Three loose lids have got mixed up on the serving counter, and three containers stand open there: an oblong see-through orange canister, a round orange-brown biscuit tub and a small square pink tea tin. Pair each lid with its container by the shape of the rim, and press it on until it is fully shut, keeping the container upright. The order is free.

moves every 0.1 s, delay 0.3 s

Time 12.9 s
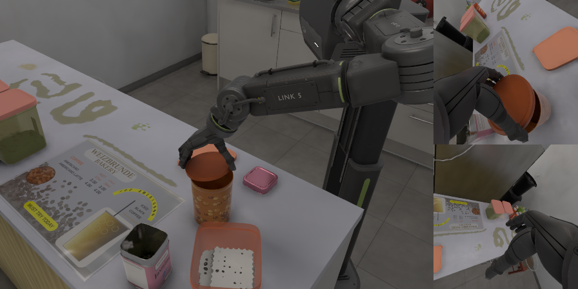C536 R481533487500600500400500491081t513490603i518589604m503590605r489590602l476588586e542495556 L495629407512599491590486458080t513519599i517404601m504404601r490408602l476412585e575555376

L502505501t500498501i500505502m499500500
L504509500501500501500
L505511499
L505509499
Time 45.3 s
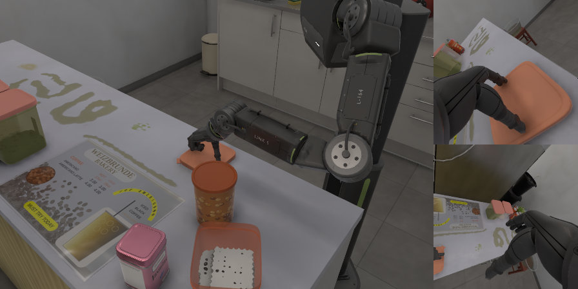C536 R481533487500600500400500491081t513490603i518589604m503590605r489590602l476588586e542495556 L491662460498600502577502436080t512509604i520416606m505413605r492466556l482467550e568619400

L493503542
L493503541
L494503536i500498499m502498501
L496503529
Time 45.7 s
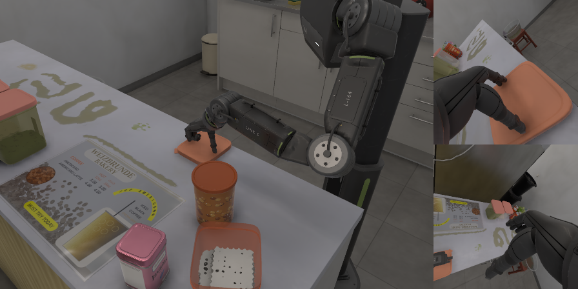C536 R481533488500600500400500491081t513490603i518589604m503590605r489590602l476588586e542495556 L488662475498600502577502436080t512509604i520414605m505414605r492466556l482467550e561625411

L498503520
Lt501498501
hold
L501503502
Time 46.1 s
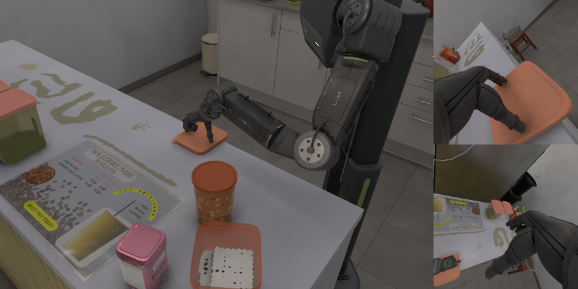C536 R481533488500600500400500491081t513490603i518589604m503590605r489590602l476588586e542495556 L485662486498600502577503436080t512509604i519416606m505413605r492466556l482467550e557628419

hold
hold
L501493501
L501481501501498499500t501498500i501499499m500502500
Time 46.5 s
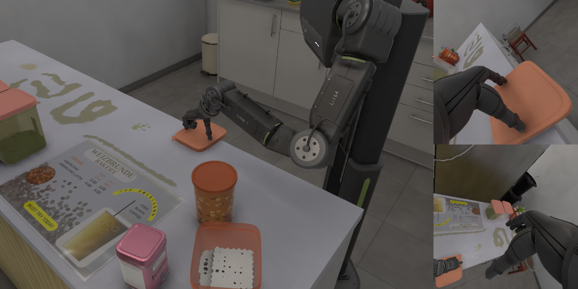C536 R481533488500600500400500491081t513490603i518589604m503590605r489590602l476588586e542495556 L485662488498600502577503436080t512508604i519416606m506413605r492466556l482467550e556628420

L501469500507489495500t500493500i501505499m499508499
L502462498515478491500t500490500i500508499m499511499
L505465496522469488500t500490500m499512500e509504500
L508471496525464486500t500492499i500508499m500513500e515505497
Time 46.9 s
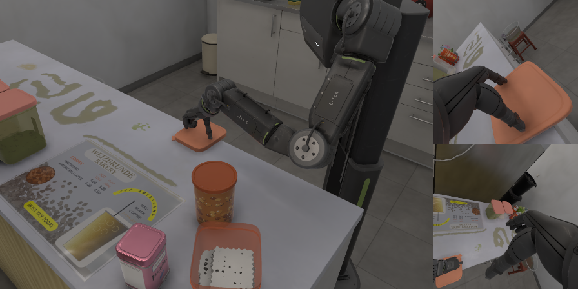C536 R480533488500600500400500491081t513490603i518589604m503590605r489590602l476588586e542495556 L485659488499600502578502437078t513507604i520417606m506413606r492466556l482467550e555628420

L512479496527463485500t499496500i501500500m500504501e520506495
L515485496527464485500t500482499i500510500m500508499r500500498l501500499e525506493
L517490496528465485500t500498500i500503500m500502500r500501500l501500500e532510498
L519494496528465485500t500498500i500505500m500504500
